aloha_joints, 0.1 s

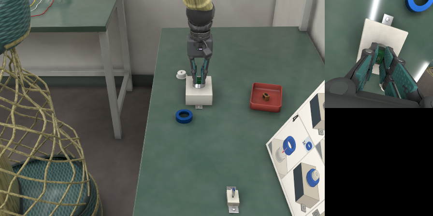R joints 117 35 20 107 -76 -35 -16, 675 -314 80, 0 -1 -100, -92 39 0, 14. Torso joints 789. Base. Camera 220 -1298 764, 25 76 -60, 94 -34 -4
[2.041, 0.602, 0.350, 1.872, -1.334, -0.606, -0.271, 0.13, 0.789, 0.000, 0.000, 0.000]

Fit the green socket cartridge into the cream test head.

[2.033, 0.603, 0.353, 1.867, -1.331, -0.601, -0.276, 0.00, 0.789, 0.000, 0.000, 0.000]
